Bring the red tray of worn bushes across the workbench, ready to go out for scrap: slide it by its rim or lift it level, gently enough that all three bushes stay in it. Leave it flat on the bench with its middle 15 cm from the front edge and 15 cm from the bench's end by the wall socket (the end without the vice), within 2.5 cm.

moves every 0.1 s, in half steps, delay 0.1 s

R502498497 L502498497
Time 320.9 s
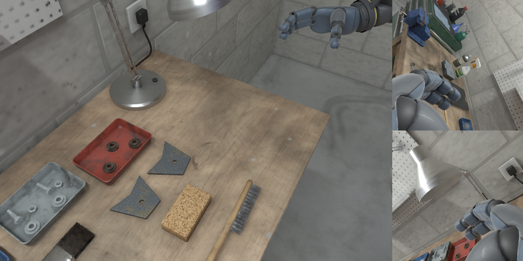C549 R555588387439516423423511563083t517489604i526592607m507592607e577514416 L527581234429494571568467565083t517511604i526408607m507408607e646593203

R501502498 L501504498e503508517
R503516500e512516504 L503518500e507524542
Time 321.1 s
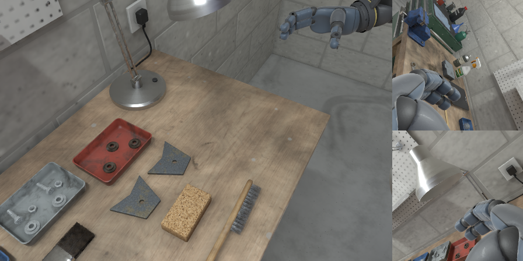C549 R555588387439516423423511563083t517489604i526592607m507592607e577514416 L527581234429494571568467565083t517511604i526408607m507408607e646593203

R503532500e518530506 L503534500e509538553
R503542500e517540504 L503542500e506544551
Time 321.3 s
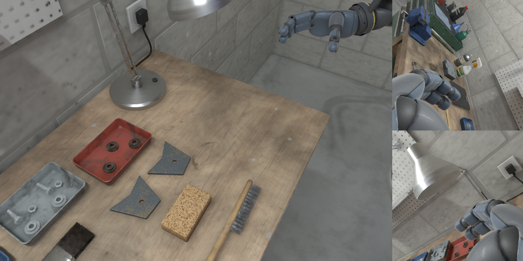C549 R555591387439516423423511563083t517489604i526592607m507592607e578516416 L527584234429494571568467565083t517511604i526408607m507408607e646595208

R503542500e512542504 L501542498e504544547
R502534497e504536501 L502536497e503542544
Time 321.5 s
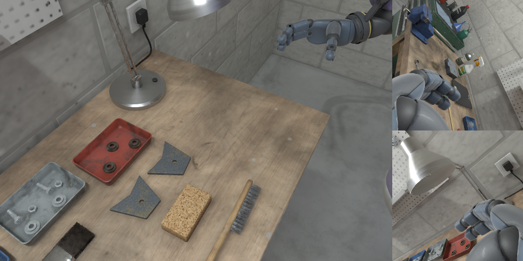C549 R555596388439516423423511563083t517489604i526592607m507592607e580520417 L527589234429494571568467565083t517511604i526408607m507408607e647600213

R504520498e500524500 L502520497e500530542
Re502508501 Le500512532
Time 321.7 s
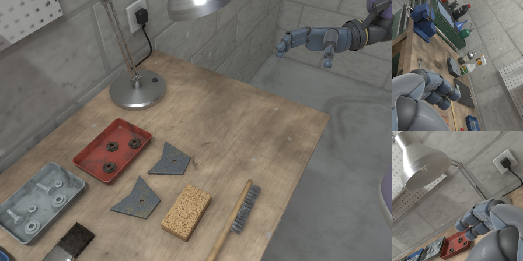C549 R555600387439516423423511563083t517489604i526592607m507592607e580526417 L527594234429494571568467565083t517511604i526408607m507408607e647606220

hold
hold
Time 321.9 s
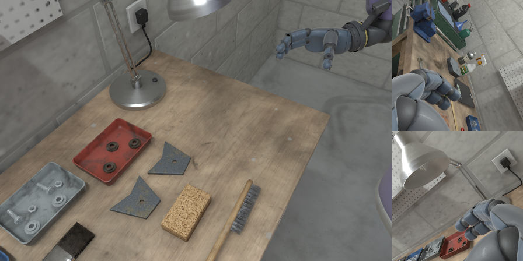C549 R555600387439516423423511563083t517489604i526592607m507592607e580525417 L527593234429494571568467565083t517511604i526408607m507408607e647606222

hold
R501498498
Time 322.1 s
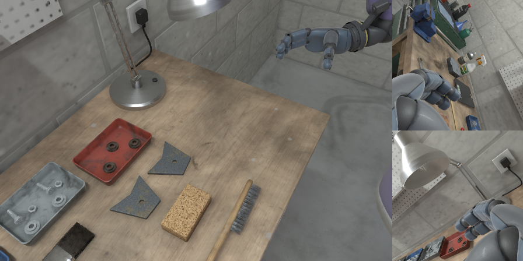C549 R556600387439516423423511563083t517489604i526592607m507592607e581525417 L527593234429494571568467565083t517511604i526408607m507408607e647606222

R495502497504502501500t500510501i500489500m500489500
R481508492512504501500t500511501i500488500m500488500
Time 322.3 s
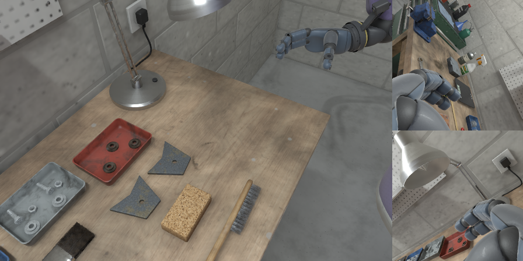C549 R555601387438517423424510564083t517491605i526589607m507589607e581526417 L527593234429494570568467565083t517511604i526408607m507408607e647606222

R464514484520504500500t500513501i500489500m500489500
R446522476529508501500t500512500i500489500m500489500
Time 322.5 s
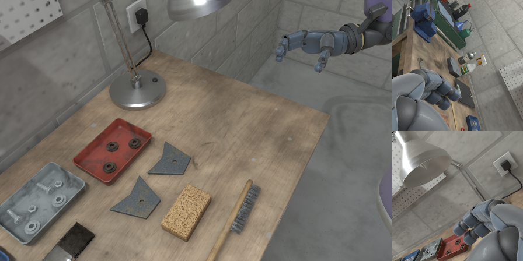C549 R552602387437521425424507565068t517498606i526582607m507582607e581526417 L527593234429494570568467565083t517511604i526408607m507408607e647606222

R428532471539510501500t500513500i500488500m500488500
R414540466547510499500t500511500i500488500m500488500
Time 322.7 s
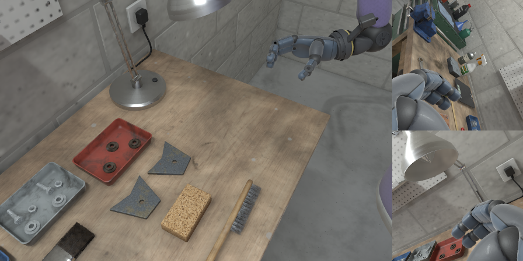C549 R543607383434532432427496568051t517507606i526574607m507574607e581528417 L527593234429494570568467565083t517511604i526408607m507408607e647606222

R407542465550512499500i500496500m500498500
R403542463550512499500t500501500i500497500m500497500
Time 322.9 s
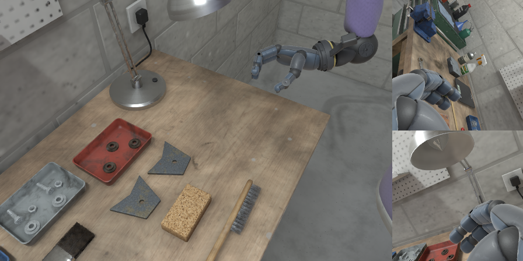C549 R535611381433542439429486569041t517512606i526569607m507569607e582530417 L527593234429494570568467565083t517511604i526408607m507408607e647606222

R402542462551512497500t500505499i500494499m500497499
R402542462551512494500t501516497i500486496m500492498
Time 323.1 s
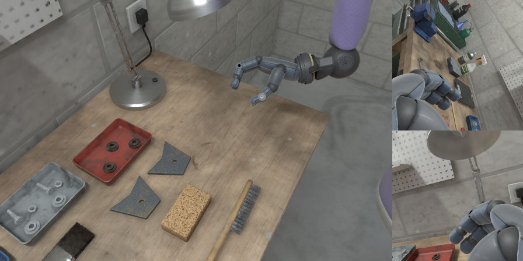C549 R521618376430555454433471568038t517514606i526567607m507567607e584542417 L527593234429494570568467565083t517511604i526408607m507408607e647606222

R399542462549512493500t500503500i500497500m500498500
R398542464549512490500t500496501i500502501m500502501
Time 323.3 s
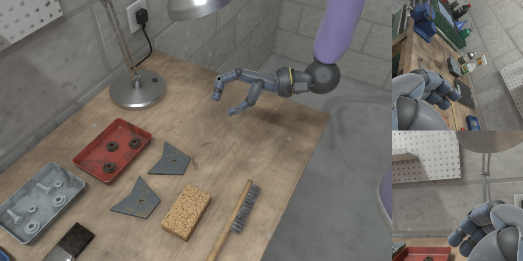C549 R509623372430564468435460565024t517522604i526562605m507562605e584554414 L527593234429494570568467565083t517511604i526408607m507408607e647606222

R401542464546512486500i500505501m500505501
R399542462546512484500e452594434
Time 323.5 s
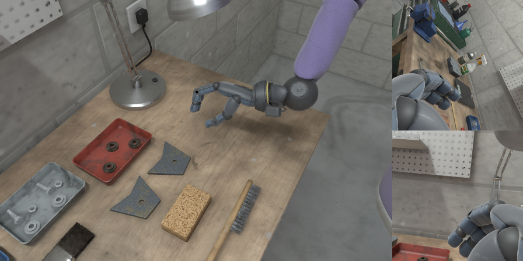C549 R498628369432571483436453560033t517516606i526565606m507565606e582565409 L527593234429494570568467565083t517511604i526408607m507408607e647606222

R399542462546514481500
R399540462542514479500
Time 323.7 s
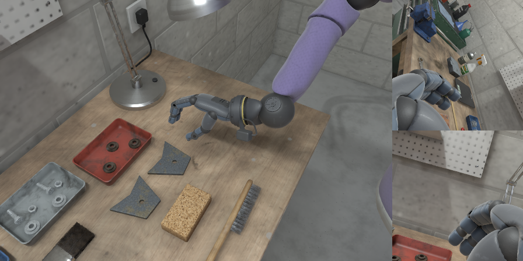C549 R486634365437577499435448555036t517515606i526566606m507566606e575575400 L527593234429494570568467565083t517511604i526408607m507408607e647606222

R407538465539514476500
R420532470533512477500
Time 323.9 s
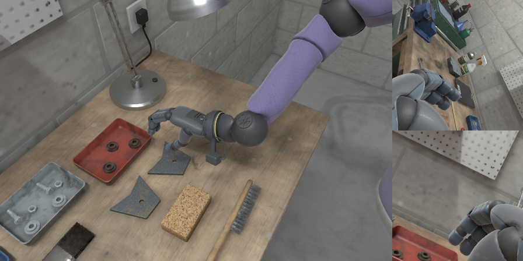C549 R476639362444582513433446551036t517515606i526566606m507566606e567582389 L527593234429494570568467565083t517511604i526408607m507408607e647606222

R438524473527510480500
R457514481518508486500
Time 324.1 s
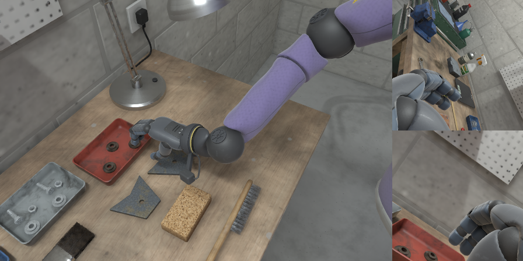C549 R468642359451584524430446548036t517515606i526566606m507566606e561585379 L527593234429494570568467565083t517511604i526408607m507408607e647606222

R475508490511504491500e479514453
R492502497505502496500e497510476
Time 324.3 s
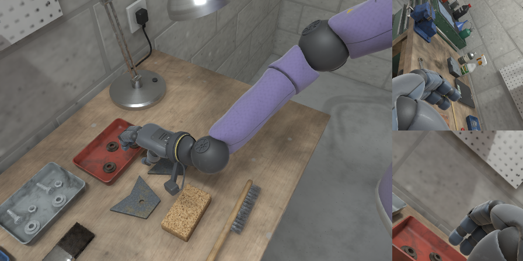C549 R465643358455585529429447546036t517515606i526566606m507566606e558586374 L527593234429494570568467565083t517511604i526408607m507408607e647606222

Re500504493
R503498500
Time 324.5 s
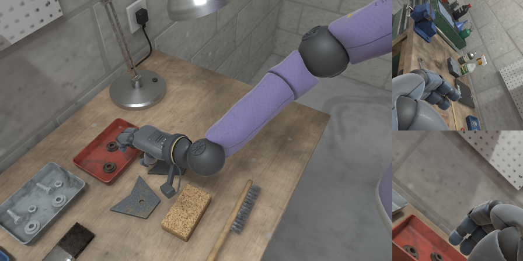C549 R465643358456585529429447546036t517515606i526566606m507566606e558586373 L527593234429494570568467565083t517511604i526408607m507408607e647606222

R503498500
hold
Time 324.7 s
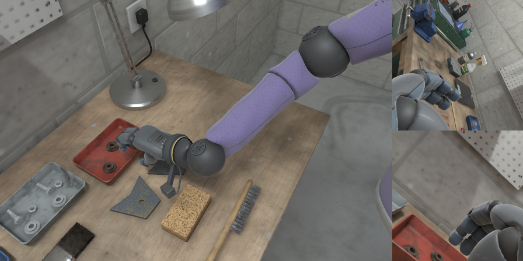C549 R465643358455585529429447546036t517515606i526566606m507566606e558586373 L527594234429494570568467565083t517511604i526408607m507408607e647606222

hold
R504494501
hold
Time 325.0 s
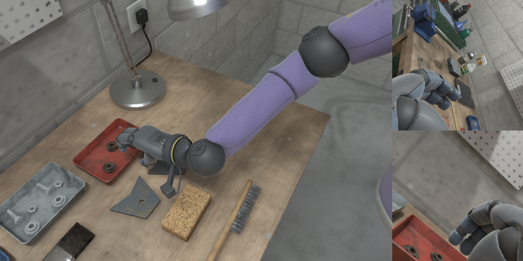C549 R465643358455585529429447546036t517515606i526566606m507566606e558586373 L527594234429494570568467565083t517511604i526408607m507408607e647606222

hold
hold
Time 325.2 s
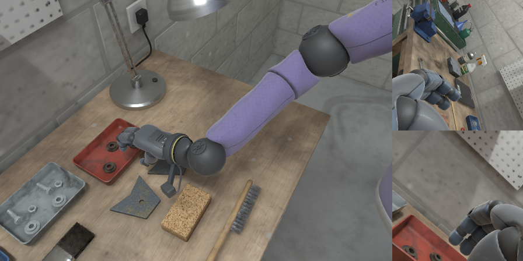C549 R465643358455585529429447546036t517515606i526566606m507566606e558586374 L527593234429494570568467565083t517511604i526408607m507408607e647606222

R494518508500496500500
R486538520500492500500t500507500i500495500m500495500
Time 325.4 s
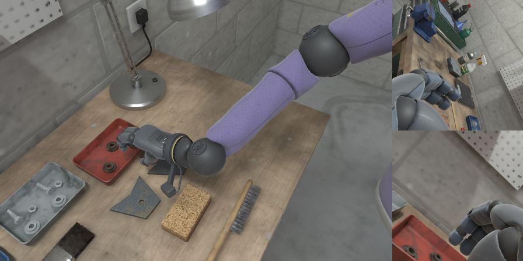C549 R464645359455585529429447546036t517515606i526566606m507566606e558587373 L527593234429494570568467565083t517511604i526408607m507408607e647606222

R480538520
R478528517
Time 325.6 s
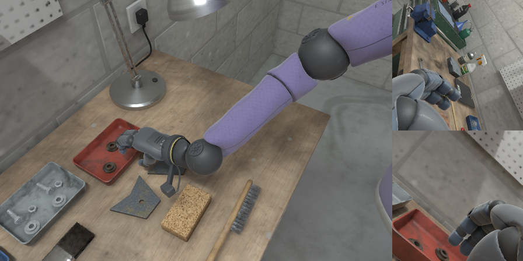C549 R462650361455585528428447544028t517519606i526563606m507563606e557587370 L527593234429494570568467565083t517511604i526408607m507408607e647606222

R480520510t500505499i500495500m500495500
R487514508t500505499
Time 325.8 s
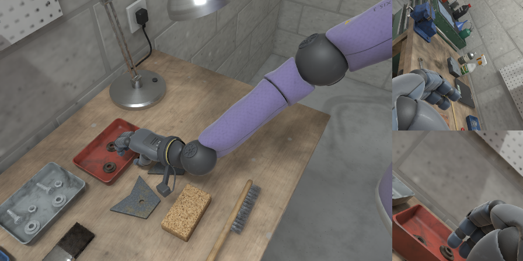C549 R459653362455585528428447544024t517522606i526561606m507561606e555587367 L527594234429494570568467565083t517511604i526408607m507408607e647606222

R493508507t500504500i500496500m500496500
R497506505t500498500i500496500m500496500
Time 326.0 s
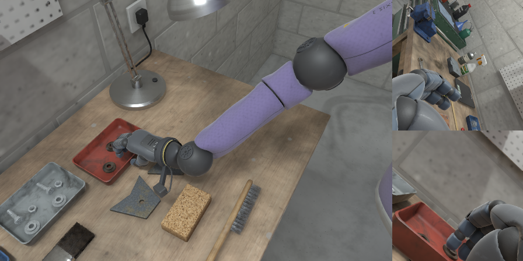C549 R458654363455585528428447544018t517524605i526558606m507558606e554587365 L527593234429494570568467565083t517511604i526408607m507408607e647606222

R500502500i500496500m500496500
R502500497i500496500m500496500
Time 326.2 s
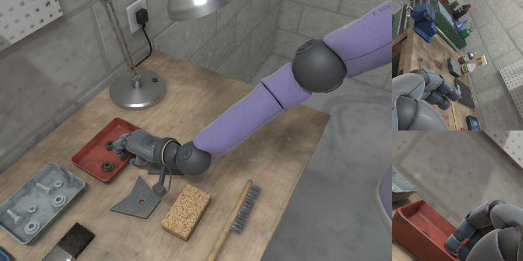C549 R458655364455585528428447544017t517523605i526556606m507556606e554587364 L527593234429494570568467565083t517511604i526408607m507408607e647606222

R507500497t500498500i500496500m500496500
R508500496i500496500m500496500
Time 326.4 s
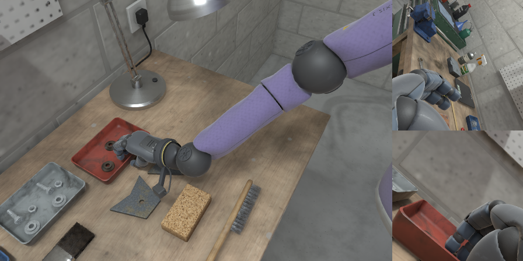C549 R458655363454585528428447544016t517521605i526553606m507553606e554587363 L527593234429494570568467565083t517511604i526408607m507408607e647606222

R507502497i500496500m500496500
R505500496i500496500m500496500
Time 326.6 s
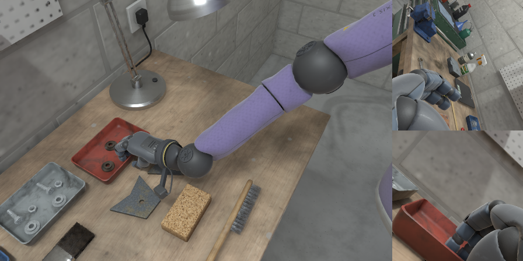C549 R459655363454585528428447544015t517521605i526551606m507551606e554588364 L527593234429494570568467565083t517511604i526408607m507408607e647606222

R507500497i500496500m500496500
Ri500495500m500495500
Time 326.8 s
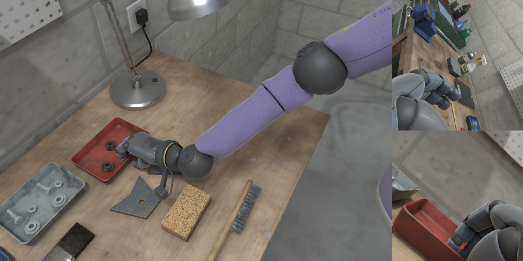C549 R459656363454585528428447544012t517522605i526549606m507549606e554588363 L527593234429494570568467565083t517511604i526408607m507408607e647606222

R503498500t500500501i500499500m500497500
Rt500507499i500497498m500499499
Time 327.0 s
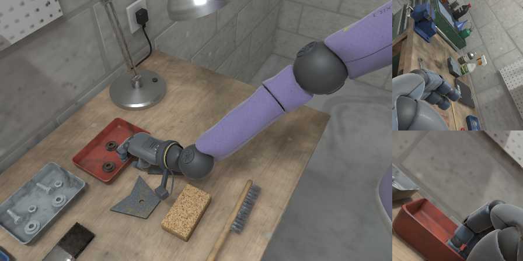C549 R459656363454585528428447544008t517523605i526547607m507547607e554588363 L527594234429494570568467565083t517511604i526408607m507408607e647606222

Rt501517495i500491494m500496497
R503494500502500501500t502525490i500485491m500493496
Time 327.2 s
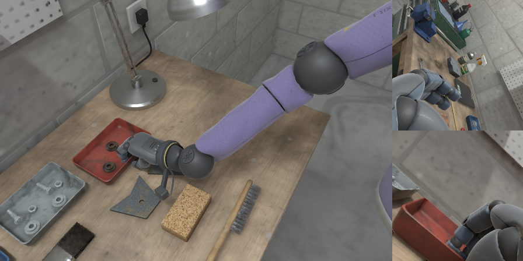C549 R459656363455585528428447544004t517526605i526546606m507546606e554588363 L527594234429494570568467565083t517511604i526408607m507408607e647606222

R502488497503500507500t503522490i500485491m500493496
R506478499505500511500t503522491i500484491m500491497
